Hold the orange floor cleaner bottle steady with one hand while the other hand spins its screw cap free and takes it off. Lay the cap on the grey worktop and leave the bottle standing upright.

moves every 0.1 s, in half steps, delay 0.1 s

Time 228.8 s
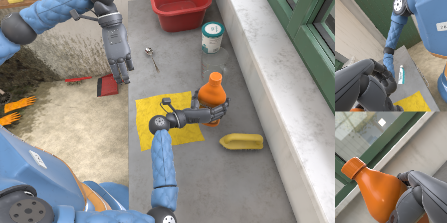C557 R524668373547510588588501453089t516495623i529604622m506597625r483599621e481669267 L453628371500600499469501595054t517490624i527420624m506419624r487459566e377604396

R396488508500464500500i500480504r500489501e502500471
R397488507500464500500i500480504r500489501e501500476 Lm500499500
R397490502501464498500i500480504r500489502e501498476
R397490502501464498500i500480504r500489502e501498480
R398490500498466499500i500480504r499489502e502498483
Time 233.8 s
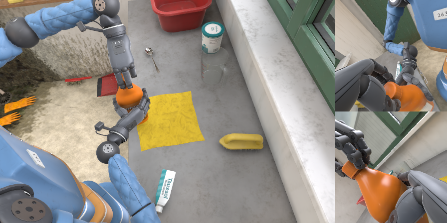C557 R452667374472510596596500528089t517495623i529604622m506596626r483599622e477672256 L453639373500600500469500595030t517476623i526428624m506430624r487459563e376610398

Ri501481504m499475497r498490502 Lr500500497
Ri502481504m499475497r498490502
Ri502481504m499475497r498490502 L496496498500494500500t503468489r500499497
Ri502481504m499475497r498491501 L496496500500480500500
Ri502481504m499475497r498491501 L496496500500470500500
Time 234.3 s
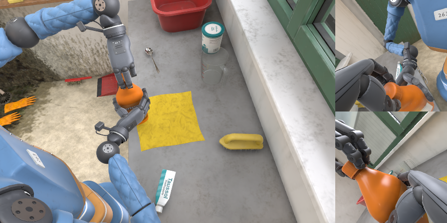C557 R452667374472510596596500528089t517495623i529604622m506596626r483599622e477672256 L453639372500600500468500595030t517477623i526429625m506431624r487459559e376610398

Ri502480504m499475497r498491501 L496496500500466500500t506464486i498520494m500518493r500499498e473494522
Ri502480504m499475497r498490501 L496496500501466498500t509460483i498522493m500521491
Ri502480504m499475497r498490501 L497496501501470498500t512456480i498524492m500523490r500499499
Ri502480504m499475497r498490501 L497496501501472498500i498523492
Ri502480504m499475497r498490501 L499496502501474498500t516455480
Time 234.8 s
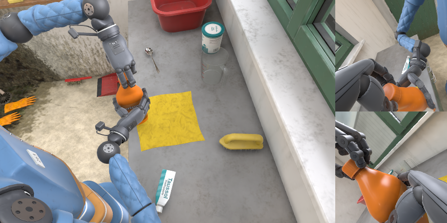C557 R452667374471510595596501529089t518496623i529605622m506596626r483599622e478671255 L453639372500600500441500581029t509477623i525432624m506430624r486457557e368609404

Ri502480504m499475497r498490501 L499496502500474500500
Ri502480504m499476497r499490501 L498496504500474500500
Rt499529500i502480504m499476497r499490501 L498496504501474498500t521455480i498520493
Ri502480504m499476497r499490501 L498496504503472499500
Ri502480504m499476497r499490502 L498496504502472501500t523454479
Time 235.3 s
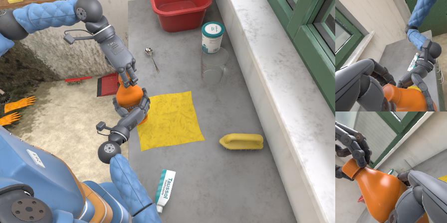C557 R452667374470510595595501530089t518496623i529604622m506596626r483599622e478671255 L453639372500600500428501570029t505477622i525433624m506430624r486457557e365608407

Ri502480504m499475497r499490502 L497496501500472500500
Ri502480504m499475497r499490502 L497496501501470498500t524454478i498521492e484480505
Ri502480504m499476497r498490502 L496494503503468499500
Ri502480504m499476497r498490502 L496494503503466499500t525454478
Ri502480504m499476497r498490501 L499496502500466500500
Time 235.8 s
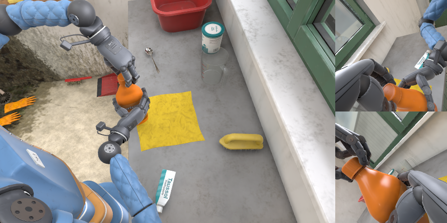C557 R451666374469510595595501531088t516496623i529604622m506596626r483599622e478670255 L453639372500600500415500552028t507477622i525432624m506432624r486457557e361604408

Ri502481504m499475497r498490501 L498496499500470500500
Ri502481504m499475497r498490502 Lt508457479i497529490m500518491
Rt502529500i502481504m499475497r498490502 Lt500458481m500515493
Ri502481504m499475497r498490502
Ri502481504m499475497r498490502 L497498494500500500500t496458481m500513493
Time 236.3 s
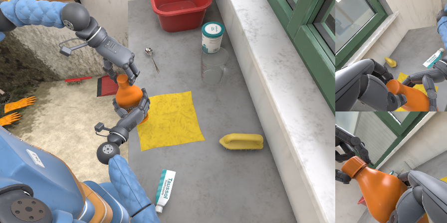C557 R452666374472509596596499528088t515496623i529604622m506597626r483600622e477672255 L453639373500600500406500535026t531475623i526428625m506437623r486457557e359601409

Ri502481504m499475497r498490502 L494498494500488500500t495458481
Ri502481504m499475497r498490502 L492496494500458500500
Ri502481504m499475497r498491502 L492496494500432500500t496458481
Ri502481504m499475497r498491502 L492496494500420500500e508462484
Ri502481504m499475497r498491501 L494496494500416500500e523474478
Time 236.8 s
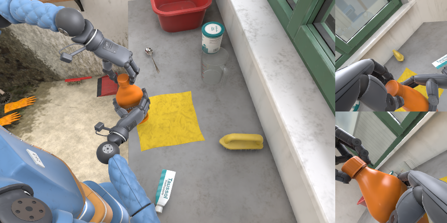C557 R452667374472509596596500528088t516496623i529604622m506597626r483600622e477672255 L453639373500600500400500507028t524476623i526427625m506435624r486457557e358596408

Rt502529500i502481504m499475497r498491501 L496496495501412498500t502458481m500518492e536470467
Ri502481504m499475497r498491501 L496496495501408498500
Ri502481504m499475497r498490502 L495496493500406500500
Ri502481504m499475497r498490502 L495496493502406501500
Ri502480504m499475497r498490502 L494496494503408499500e562482433
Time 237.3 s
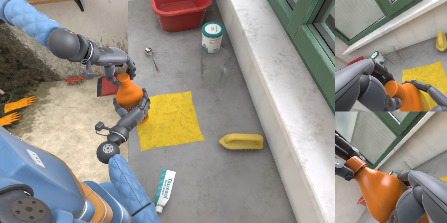C557 R452667374472510596596500528088t516496623i529604622m506597626r483600622e477672256 L452639373500600499428500431029t519476623i526428625m506433624r486457557e367588399

Ri502480504m499475497r498491501 L496496495503408499500e561490431
Ri502481504m499475497r498491501 L496496495502406501500
Ri502480504m499475497r498491501 L496496495502408501500
Ri502480504m499475497r498491501 L496498495503438499500
Ri502480504m499475497r498490502 L495498497503476499500
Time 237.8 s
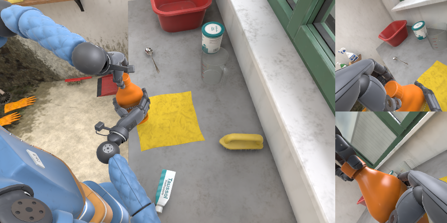C557 R452667374472510596596500528088t516496623i529604622m506597626r483599622e477672256 L452638372500600499506499400029t519475623i526428625m506433624r486457557e383587381

Ri502480504m499475497r498490502 Lt503463485i498526492m500517492r500500499
Ri502480504m499475497r498490502 Lt502470489i498522493m500514494
Ri502480504m499475497r498491501 Lt502473492i498520495m500513495
Ri502480504m499475497r498491501 L496496498t501488497i499508498m500506498
Ri503480504m499475497r498491501 Lt501500500i500499500m500501500r500500501
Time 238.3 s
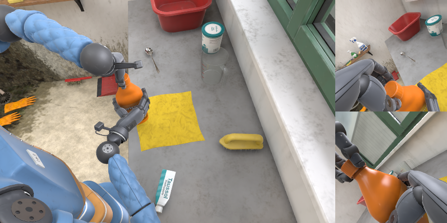C557 R451667374472509596596500528088t516496623i529604622m506597626r483600622e477672256 L452639372500600500517500401029t518476623i526428625m506433625r486457556e385588379

Ri503480504m499475497r498490502 Lt501500500m500499500
Ri503480504m499475497r498490502 Lt500501500i500498500m500499500
Ri503480504m499476497r498490502 Lt500501500i500498500m500498500
Ri503480504m499476497r498491501 Lt499504500i500496500m500496500
Ri503480504m499476497r498491501 Lt499510500i501492500m500490499r500501504
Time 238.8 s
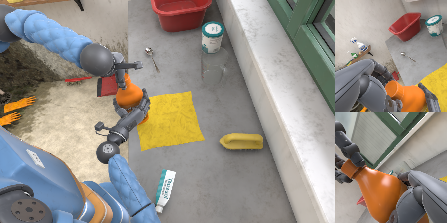C557 R452667374472510596596500528088t516496623i529604622m506597626r483600622e477672256 L452638371500600500517500401035t519479623i526425625m506430625r486457557e385588379

Ri503480504m499475497r498491501 Lt498513500i501488499m500486499r500501505
Ri503480504m499475497r498490502 Lt499509500i501492500m500490500r500501505
Ri503480504m499476497r498490502 Lt499504500i500498500m500495500r500501505
Ri503480504m499476497r498490502 Li500502500r500501505
Ri503480504m499476497r498491501 L496498500500502500500r500501504
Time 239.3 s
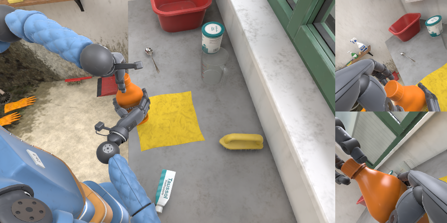C557 R452667374472510596596500528088t516496623i529604622m506597626r483600622e477672256 L452638371500600500517500401059t517491623i527413625m506416625r487459563e385588379

Ri503480504m499476497r498491501 L496498500500532500500e483490520
Ri503480504m499476497r498491501 L496498500500570500500
Ri503480504m499476497r498490502 L496496500500590500500
Ri503480504m499476497r498490502 L496496500500594500500e444496563
Ri503480504m499476497r498490502 L496498500500594500500
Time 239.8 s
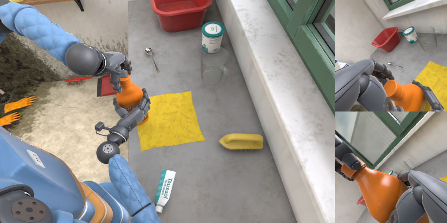C557 R452667374472510596596500528088t516496623i529604622m506597626r483599622e477672256 L452638372500600501473501404058t517491623i527416625m506416625r487460567e378586388

Ri503480504m499476497r498490501 L496498498499594502500
Ri503480504m499476497r498491501 L496498498499594502500e444528559
Ri503480504m499476497r498491501 L496496500500594500500
Ri503480504m499476497r498490502 L494496499498592499500
Ri503480504m499476497r498490502 L496498500497588501500
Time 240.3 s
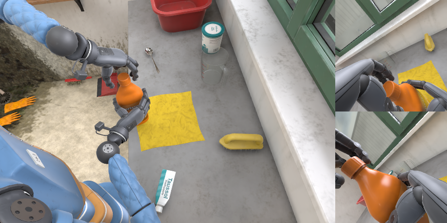C557 R452667374472510596596500528088t516496623i529604622m506597626r483599622e477671256 L452638371500600501408500460058t517491623i527416625m506416625r487460567e362591403

Ri503480504m499476497r498490502 L497498501500584500500
Ri503480504m499476497r498490502 L498498499500582500500
Ri503480504m499476497r498491501 L498498499500582500500
Ri503480504m499476497r498491501 L496498498500584500500
Ri503480504m499476497r498491501 L496498498500578500500
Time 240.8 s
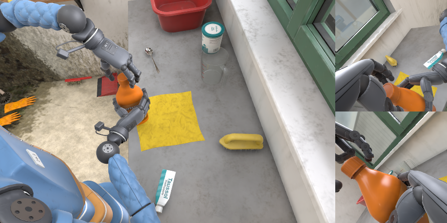C557 R452667374472510596596500528088t516496623i529604622m506597626r483600622e477672256 L452638372500600500407500538058t517491623i527416625m506416625r487460567e360604409

Ri503480504m499476497r498490502 L496498498501548498500
Ri503480504m499476497r498490502 L496498498501518498500
Ri503480504m499476497r498490502
Ri503480504m499476497r498491501
Ri503480504m499476497r498491501
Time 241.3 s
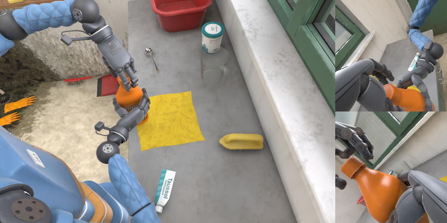C557 R452667374472510596596500528088t516496623i529604622m506597626r483600622e477672256 L452638371500600500428500569058t517491623i527416625m506416625r487460567e364609407

R496496503503500499500i503480504m499476497r498491501 L503496504502500501500
R497494505504500500500i503480504m499476497r498490502 L507494508
R495494504506500501500i503480504m499476497r498490502 L504494505
R496494503i503480504m499476497r498490502
R495496502502500501500i503480504m499476497r498491502
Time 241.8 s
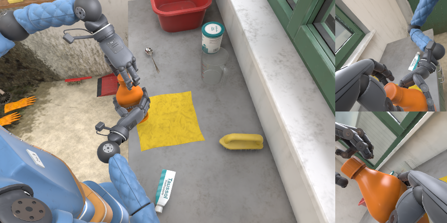C557 R452666375472506596596500528088t516496623i529604622m506597626r483600622e476673256 L453638373500600501428499569058t517491623i527416625m506416625r487460567e366609406

Ri503480504m499476497r498491501
Ri503480504m499476497r498491501
Ri503480504m499476497r498491501
Ri503480504m499476497r498490502 Lt500497500i500503500m500503500
Ri503480504m499476497r498490502 Lt500491500i499508500m500508500
